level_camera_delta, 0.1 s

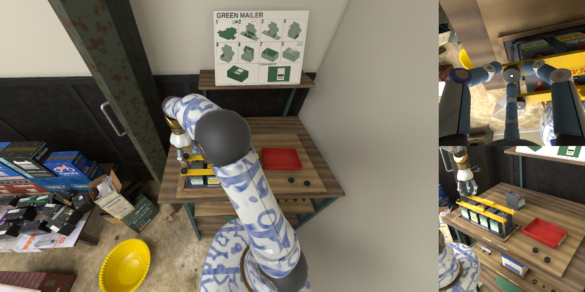R -152 558 450, 0 100 -1, 77 -1 -64, 35, tips 0 -25 147, 22 13 147, -23 12 147. Base. Camera 1549, 0 74 67, 100 0 0

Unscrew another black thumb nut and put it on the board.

R500499500500499500496t500503500i497498500m503499500 B500500500
